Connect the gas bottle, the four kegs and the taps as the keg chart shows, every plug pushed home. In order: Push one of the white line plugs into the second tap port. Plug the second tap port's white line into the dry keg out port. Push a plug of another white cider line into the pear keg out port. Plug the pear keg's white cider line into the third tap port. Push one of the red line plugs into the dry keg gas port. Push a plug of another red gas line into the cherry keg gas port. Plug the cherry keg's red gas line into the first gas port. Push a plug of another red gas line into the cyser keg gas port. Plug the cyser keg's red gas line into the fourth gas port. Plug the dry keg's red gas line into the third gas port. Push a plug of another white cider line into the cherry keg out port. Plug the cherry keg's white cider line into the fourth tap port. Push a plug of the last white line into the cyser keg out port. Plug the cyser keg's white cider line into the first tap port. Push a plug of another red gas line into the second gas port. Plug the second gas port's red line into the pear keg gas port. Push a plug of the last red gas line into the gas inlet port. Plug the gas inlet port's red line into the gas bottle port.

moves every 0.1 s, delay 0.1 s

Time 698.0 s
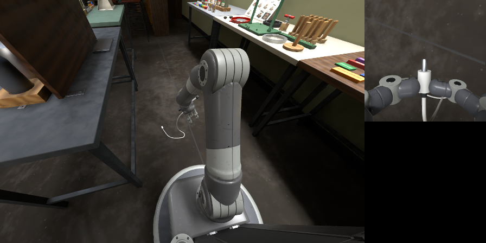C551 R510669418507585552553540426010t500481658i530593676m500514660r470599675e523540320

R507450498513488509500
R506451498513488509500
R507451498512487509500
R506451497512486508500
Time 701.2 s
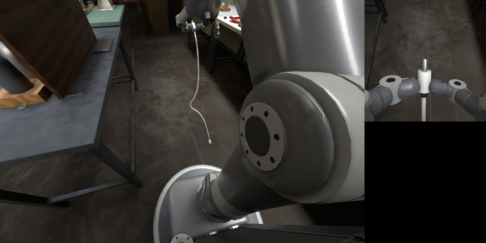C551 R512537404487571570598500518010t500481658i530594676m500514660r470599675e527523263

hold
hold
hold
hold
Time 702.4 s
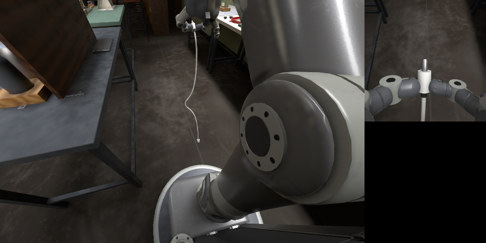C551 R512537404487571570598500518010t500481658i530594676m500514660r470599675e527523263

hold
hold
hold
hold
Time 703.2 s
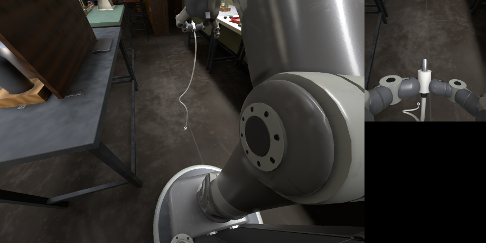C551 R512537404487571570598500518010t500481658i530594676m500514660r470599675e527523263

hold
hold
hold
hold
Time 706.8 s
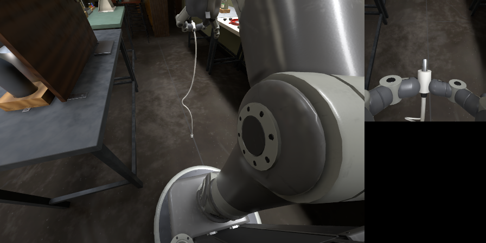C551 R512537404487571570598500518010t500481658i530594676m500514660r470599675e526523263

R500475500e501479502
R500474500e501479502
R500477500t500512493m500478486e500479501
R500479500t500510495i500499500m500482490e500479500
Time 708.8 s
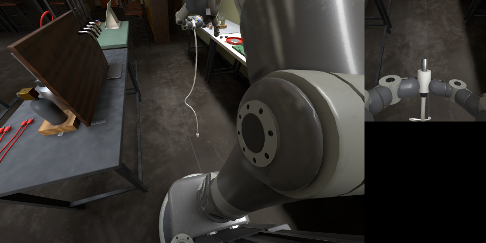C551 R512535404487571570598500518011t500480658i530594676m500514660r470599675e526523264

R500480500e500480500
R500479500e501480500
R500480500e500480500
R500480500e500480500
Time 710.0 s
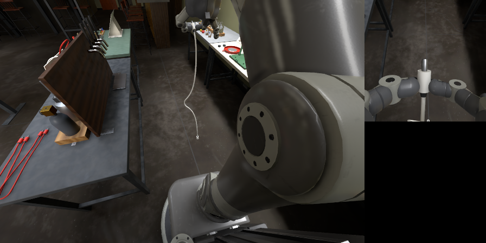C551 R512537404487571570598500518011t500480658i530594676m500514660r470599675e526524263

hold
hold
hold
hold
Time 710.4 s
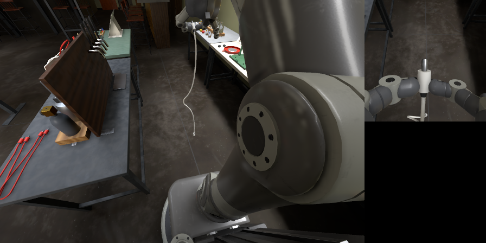C551 R511537404487571570598500518011t500480658i530594676m500514660r470599675e526523263

hold
hold
R500497500
R500493500e501493500
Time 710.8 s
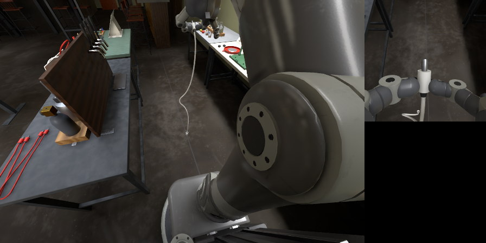C551 R511537404487571570598500518011t500480658i530594676m500514660r470599675e526523263

R500489500e500487500
R501485499e500484500
R501482500e500482500
R500478500e500480501
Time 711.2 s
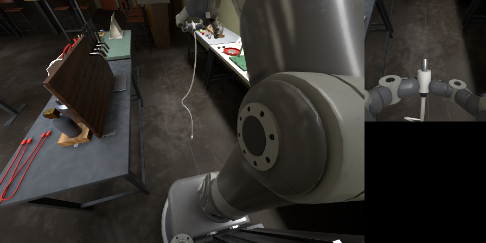C551 R512537404487571570598500518011t500480658i530594676m500514660r470599675e526523263

R500475500e501479502
R500474500e501479502
R500476500e500479502
R500479500e500480501
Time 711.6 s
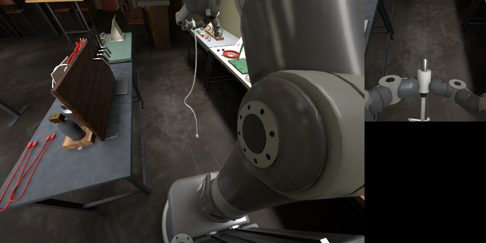C551 R512535404487571570598500518011t500480658i530594676m500514660r470599675e527524264

R500481500e500480500
R500481500e500480500
R500479500e500480500
R500480500e500480500
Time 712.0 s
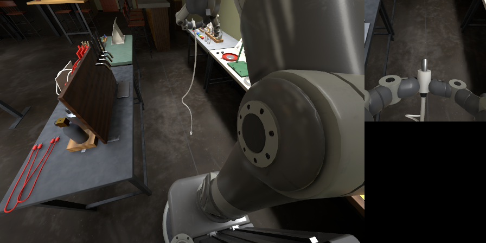C551 R512535404487571570598500518011t500480658i530594676m500514660r470599675e527524264

R500480500e500480500
R500480500e500480500
R500480500e500480500
R500479500e500480500
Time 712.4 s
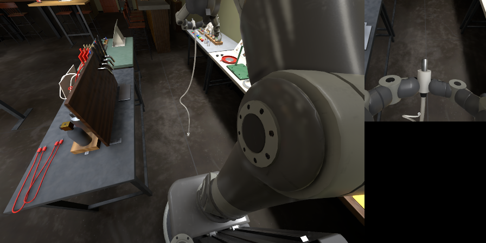C551 R512535404487571570598500518011t500480658i530594676m500514660r470599675e527523264

R500480500e500480500
R500481500e500480500
R500481500e500480500
R500479500e500480500
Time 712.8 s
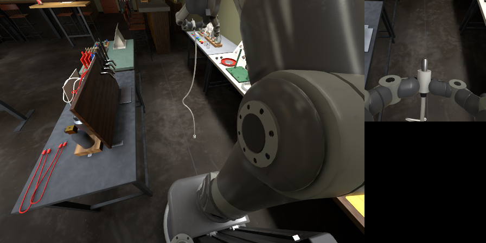C551 R511536404487571570598500518011t500480658i530594676m500514660r470599675e527524264

R500480500e500480500
R500479500e500480500
R500480500e500480500
R501480500e500480500
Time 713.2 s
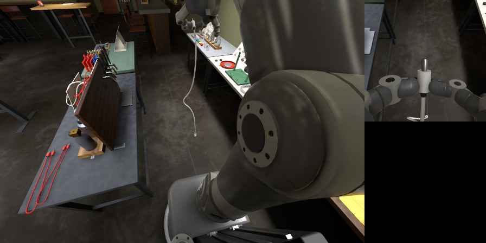C551 R511535404487571570598500518011t500480658i530594676m500514660r470599675e527524264

R500480500e500480500
R500480500e500480500
R500480500e500480500
R500479500e500480500
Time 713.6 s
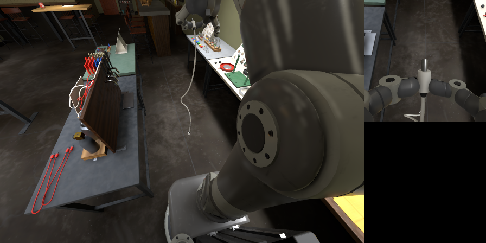C551 R512536404487571570598500518011t500480658i530594676m500514660r470599675e527524264

R500480500e500480500
R500480500e500480500
R500480500e500480500
R500481500e500480500
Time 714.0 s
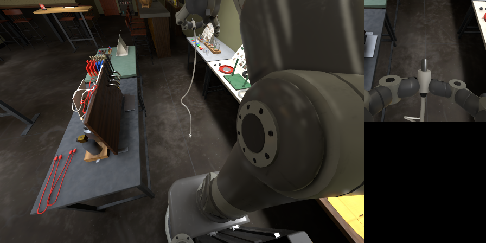C551 R511535404487571570598500518011t500480658i530594676m500514660r470599675e527523264

R500483500e500480499
R500486500e500480498
R500490500e500486498
R501494500e500494499
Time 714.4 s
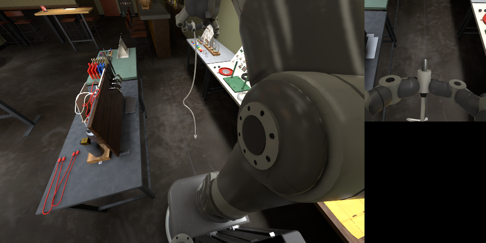C551 R511537404487571570598500518011t500480658i530594676m500514660r470599675e526523263

R501498500
R500499500
hold
hold
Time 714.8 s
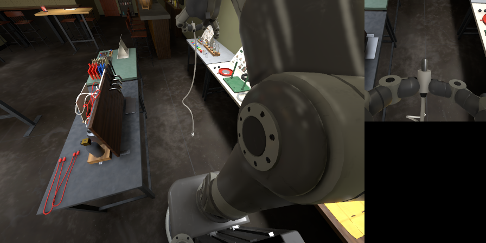C551 R512537404487571570598500518011t500480658i530594676m500514660r470599675e526523263

Rm500489494
hold
hold
hold
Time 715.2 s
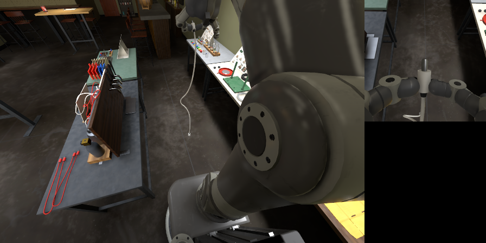C551 R512537404487571570598500518011t500480658i530594676m500514660r470599675e526523263

hold
hold
hold
hold
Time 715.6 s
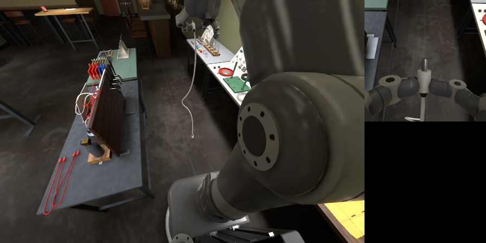C551 R512537404487571570598500518011t500480658i530594676m500514660r470599675e526523263

hold
hold
hold
hold
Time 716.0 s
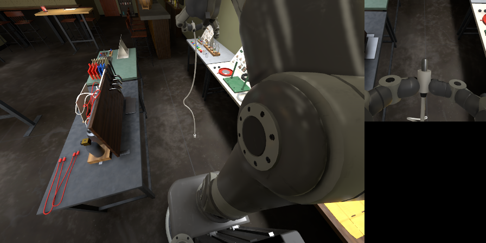C551 R512537404487571570598500518011t500480658i530594676m500514660r470599675e526523263

hold
hold
hold
hold
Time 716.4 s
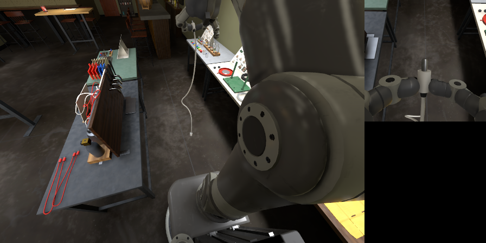C551 R512537404487571570598500518011t500480658i530594676m500514660r470599675e526523263

hold
hold
hold
hold
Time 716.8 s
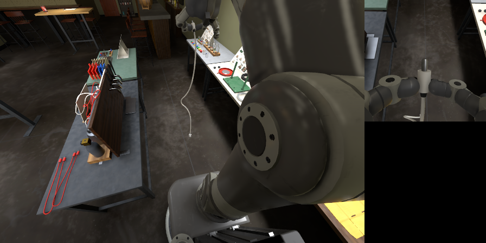C551 R512537404487571570598500518011t500480658i530594676m500514660r470599675e526523263

hold
hold
hold
hold
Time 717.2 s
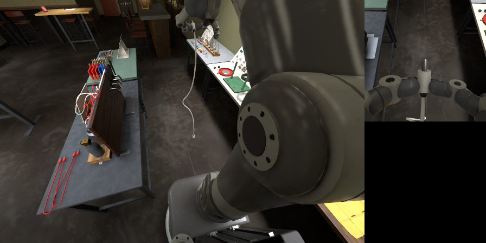C551 R512537404487571570598500518011t500480658i530594676m500514660r470599675e526523263

hold
hold
hold
hold
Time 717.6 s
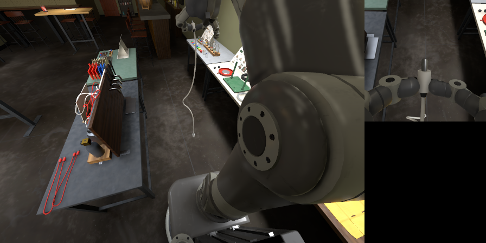C551 R512537404487571570598500518011t500480658i530594676m500514660r470599675e526523263

hold
hold
hold
hold
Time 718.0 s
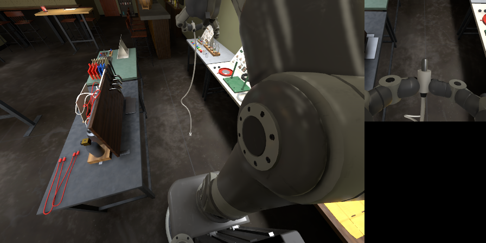C551 R512537404487571570598500518011t500480658i530594676m500514660r470599675e526523263

hold
hold
hold
hold
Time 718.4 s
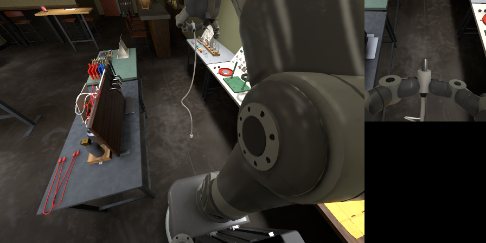C551 R512537404487571570598500518011t500480658i530594676m500514660r470599675e526523263

hold
hold
hold
hold
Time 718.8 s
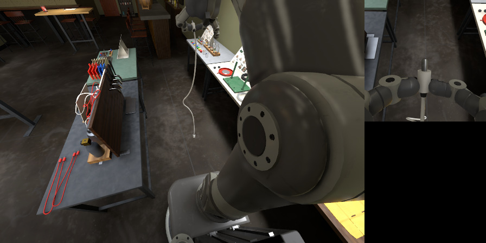C551 R512537404487571570598500518011t500480658i530594676m500514660r470599675e526523263

hold
hold
hold
hold
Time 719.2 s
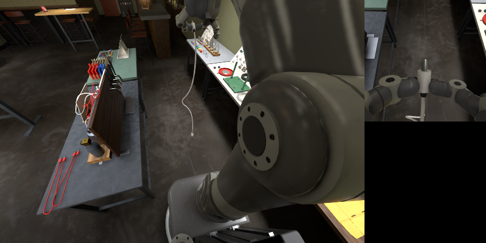C551 R512537404487571570598500518011t500480658i530594676m500514660r470599675e526523263

hold
hold
hold
hold
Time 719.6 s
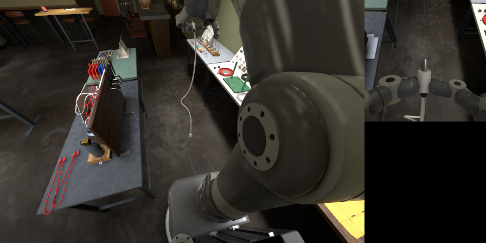C551 R512537404487571570598500518011t500480658i530594676m500514660r470599675e526523263

hold
hold
hold
hold
